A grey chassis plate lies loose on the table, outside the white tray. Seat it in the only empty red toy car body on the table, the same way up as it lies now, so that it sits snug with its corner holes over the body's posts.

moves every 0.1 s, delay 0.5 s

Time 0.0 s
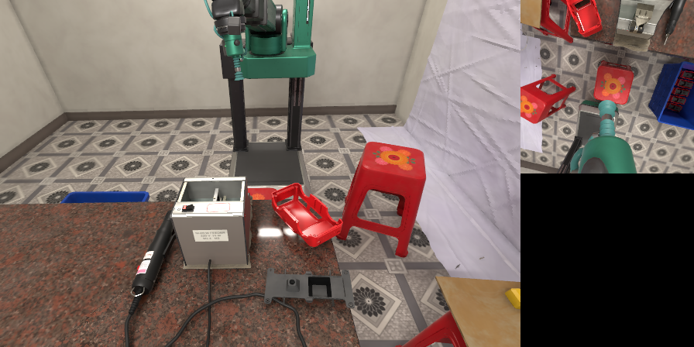C536 R488551413511597480408503460040e486510447

hold
R502501494
R506503483499500501500
R510506471495500502500
R514508463491500503500
R517509455487500504500
R518510449484500504500
R518512448481500504500
R518513447479500504500
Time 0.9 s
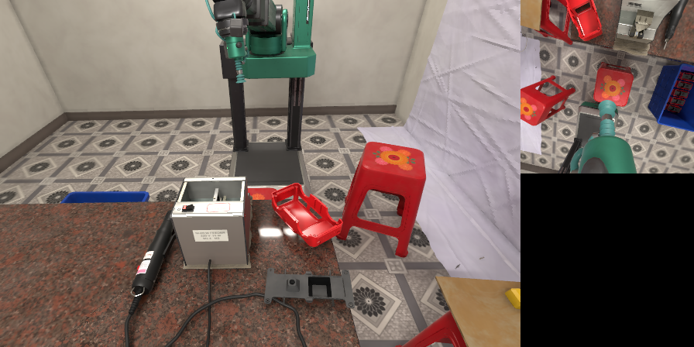C536 R490552408510597479408501460040e487510444

R517514448480500504500
R516515446480500504500
R515517448486499502500
R515518449494498500500
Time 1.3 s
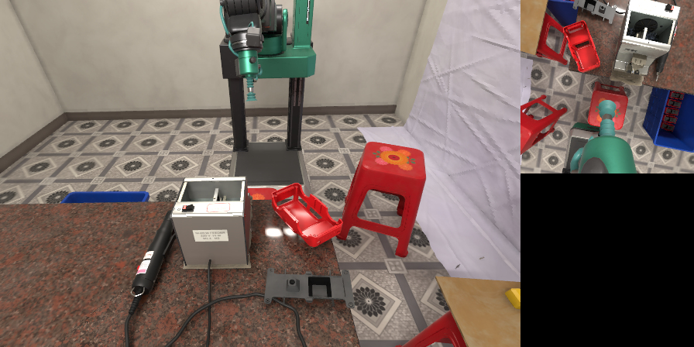C536 R496557388504591459409487461040e495515434

R514520447504498499500
R512523448514498499500
R510525450521497498500
R508527452524497498500
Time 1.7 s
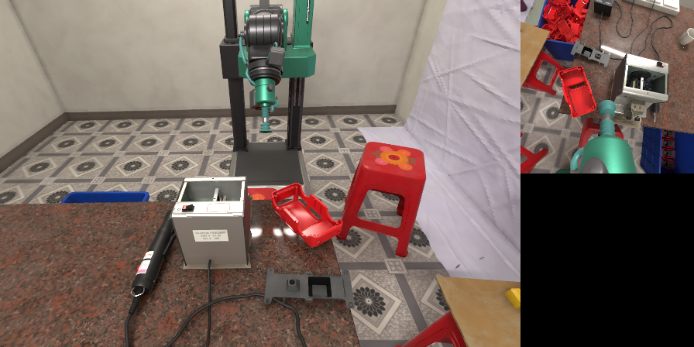C536 R504564362499575434410470467040e505530419

R504530457524497498500
R500533462525497498500
R495534469523498499500
R492533477519498499500
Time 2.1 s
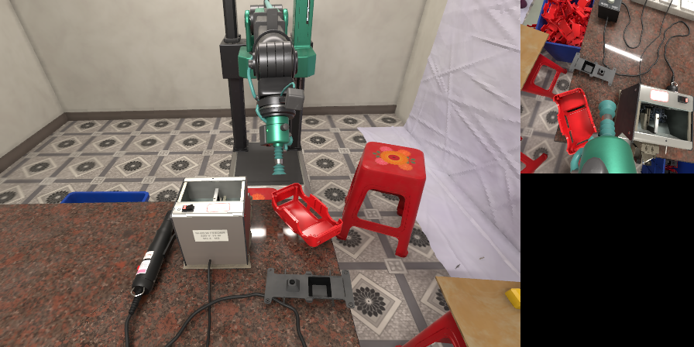C536 R508573342502583444411476462040e507533398

R491530485515498499500
R490524492509499499500
R492517497504500500500
R494512499
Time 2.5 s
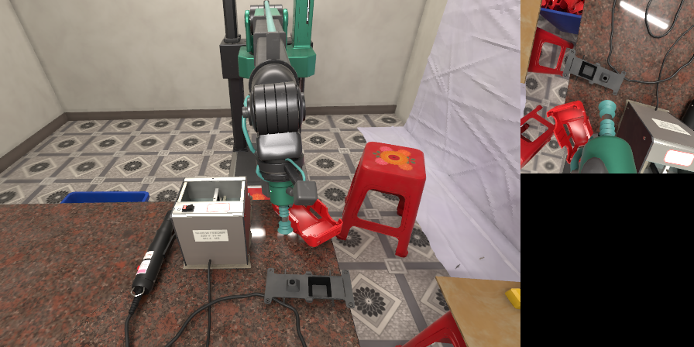C536 R508588322508598482412498452040e505541356

R496507499
R498503500
hold
hold
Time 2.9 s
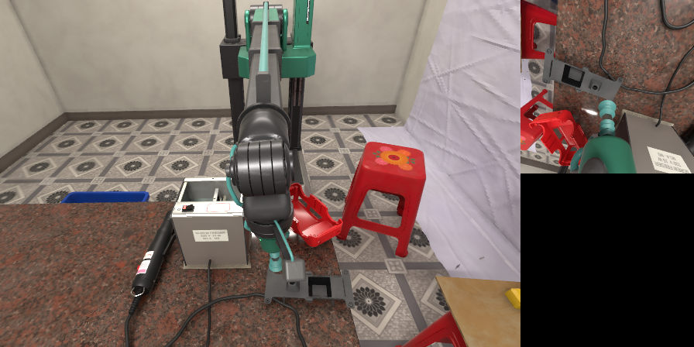C536 R505599318510599497413507451040e501549344

hold
R502504501
R503510502501500499500
R504519503
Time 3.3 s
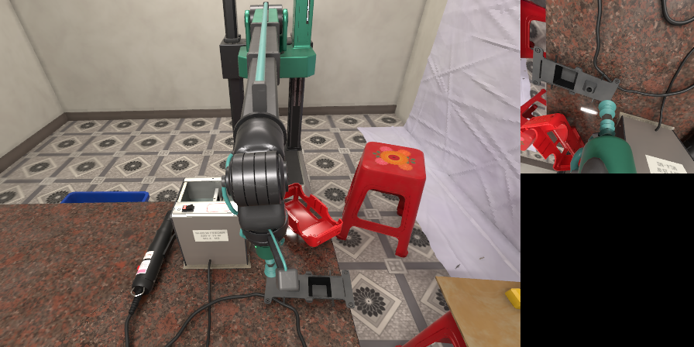C536 R503601318509600497413507451040e500552344

R505525503501500499460
R504521502
R502514500
R501509500
R500507500
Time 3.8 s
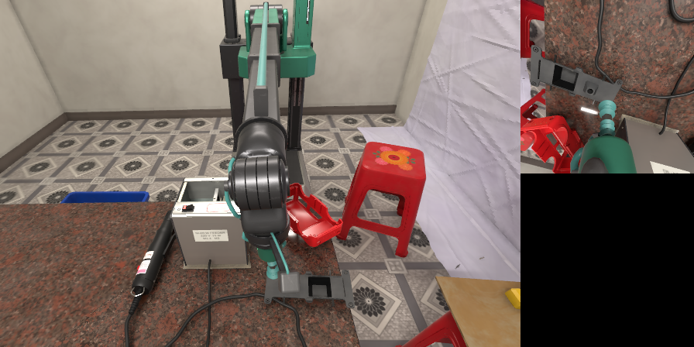C536 R505606318510599498413508451040e500556344

R500505500
R500503500
hold
hold
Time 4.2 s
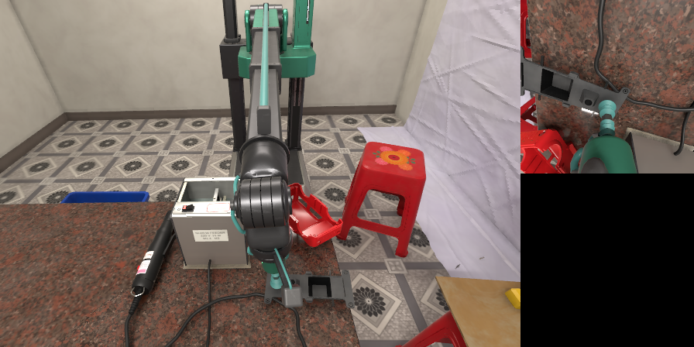C536 R506613319511599499413509451000e501562344

hold
R500492500
R501483500
R502473501500496500500
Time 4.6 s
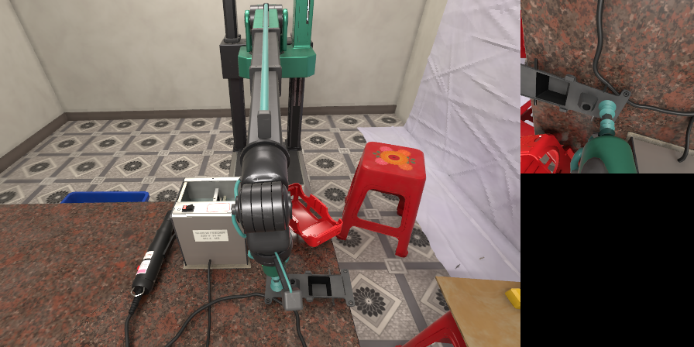C536 R506614319511599498413508451000e501564344

R502466502499490500500
R503468504498479501500
R504474505497469501500
R505479505497466501500
R505482507498465502500
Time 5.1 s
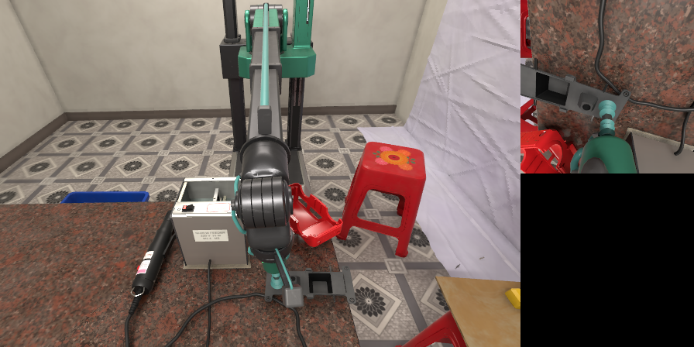C536 R506611319510599499413508451000e502561344

R507483509498464502500
R509485510498464502500
R510488512498463502500
R511492513498464501500
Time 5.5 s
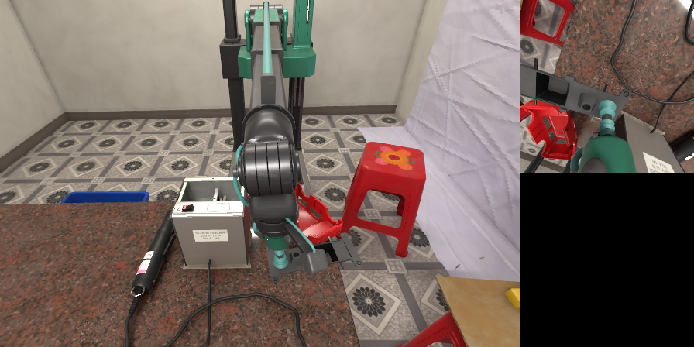C536 R507598320509600499431506428000e503549346

R512496514499465501500
R513498515499464502500
R513500515499464502500
R513500516499464502500
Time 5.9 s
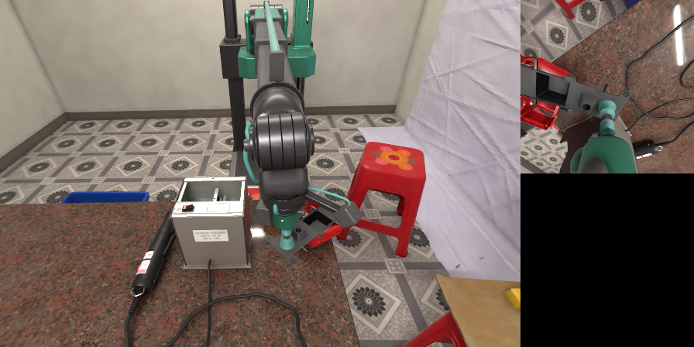C536 R510590324507600500478501402000e507542349

R513501515500464501500
R512502515500465501500
R513503516500469501500
R514503517500474501500
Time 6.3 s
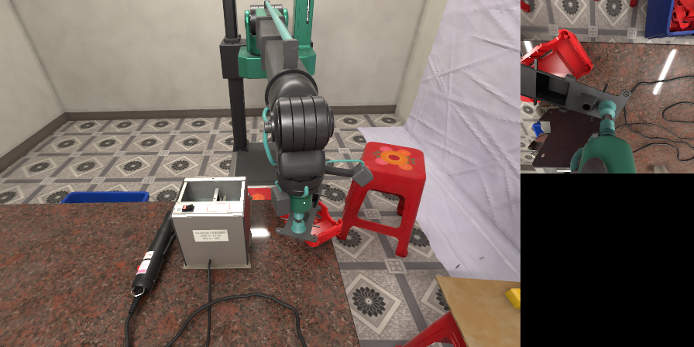C536 R516588330504600500532499405000e513540355

R514504517500484501500
R513505516500493501500
R510504512
R507502507
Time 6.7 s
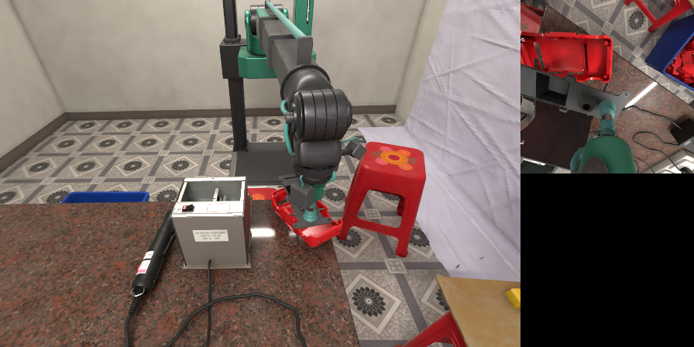C536 R522588336502600501576499435000e519540361

R503501503
hold
hold
R500505500500499500500
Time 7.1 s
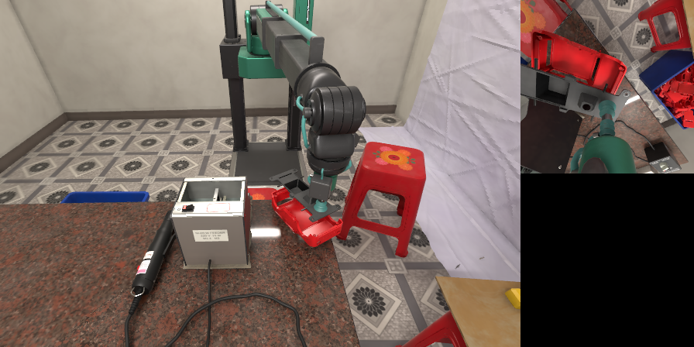C536 R528590344500600501591500458000e526542368

R500511501
R500518501
R500522501
R500518501
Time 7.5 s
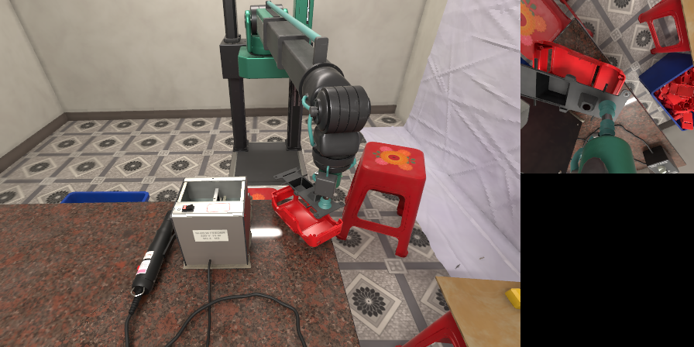C536 R530591346500600501591501458000e528542370

R500512501
R500508500
R500506500
R500505500
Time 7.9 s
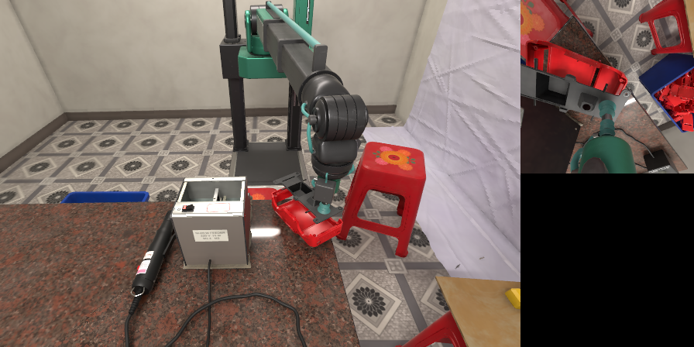C536 R530595346500600500591500459000e527546371

R500505500
R500504500
R500504500500500500530
hold
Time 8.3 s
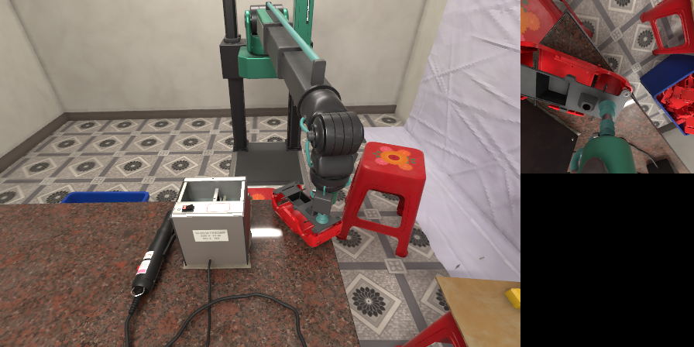C536 R530602346500600500591500458000e528552371

hold
hold
hold
hold
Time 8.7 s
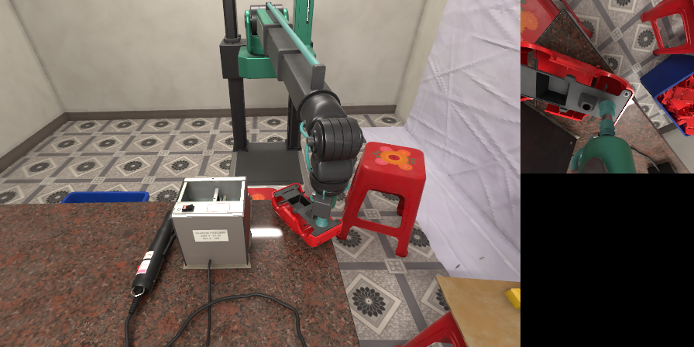C536 R530604346500600500591500458000e528554371

hold
hold
R500495500
R500489500
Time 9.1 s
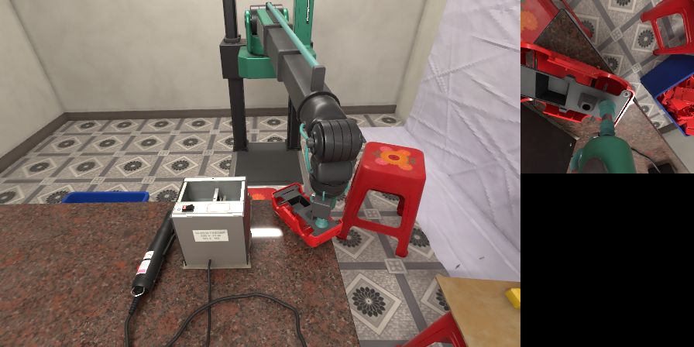C536 R530604346500600500591500458040e528554371

R499478502496499499500
R499469505491499499500
R499467508483500498500
R499470509476500497500
R499471511473500496500
R499473512473500496500
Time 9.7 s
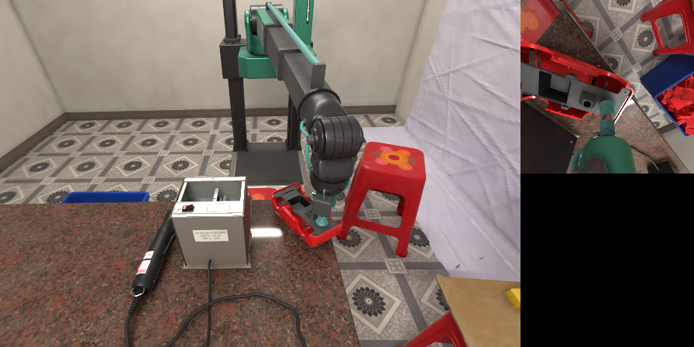C536 R530602346500600500591500458040e528552371

R498475513473500497500
R498475515472500497500
R498477515476500497500
R498480514480500497500
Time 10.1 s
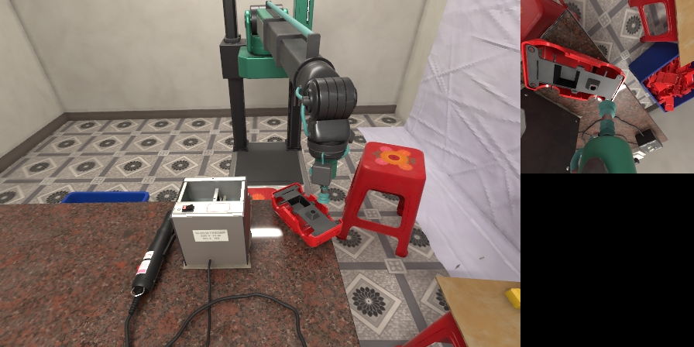C536 R530589349502597476591488461040e526542385

R498484512487500498500
R499488511493500499500
R499493506
hold
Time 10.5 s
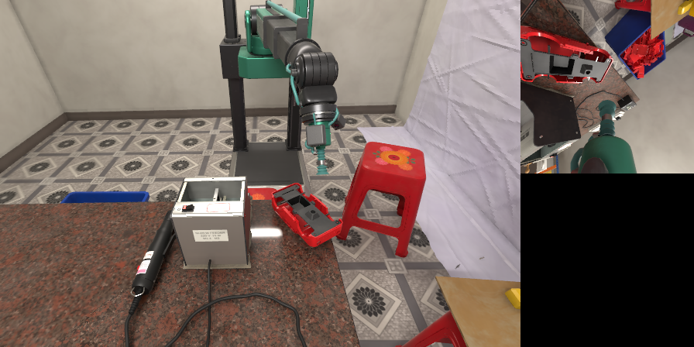C536 R529576356506576436590468471040e523539414

hold
hold
hold
hold
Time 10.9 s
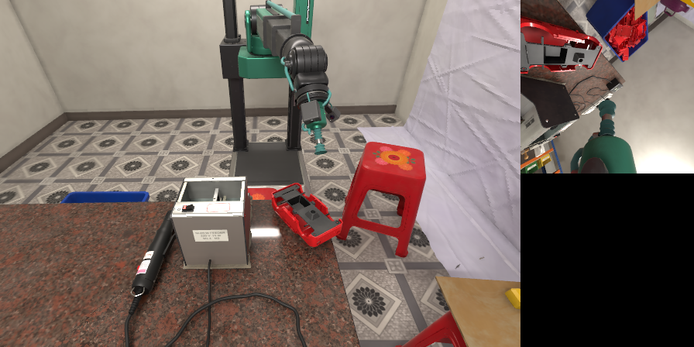C536 R528570361508564424589462477040e522539422

hold
hold
hold
hold
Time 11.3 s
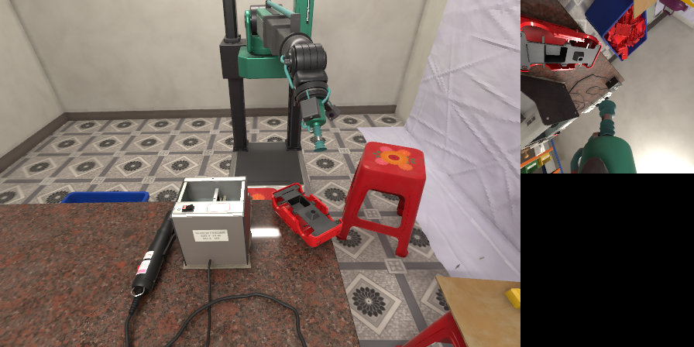C536 R528570361508564424589462477040e522539423

hold
hold
hold
hold
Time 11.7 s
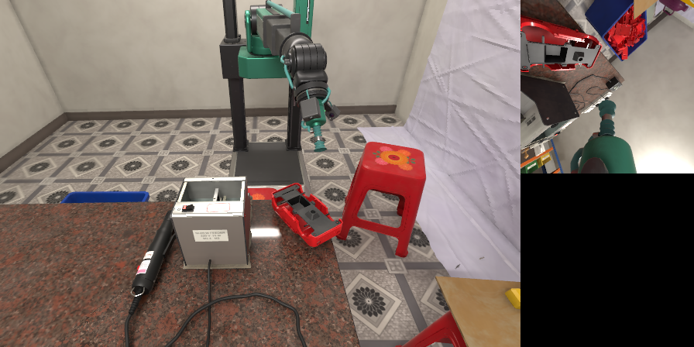C536 R528570361508564424589462477040e522539423

done
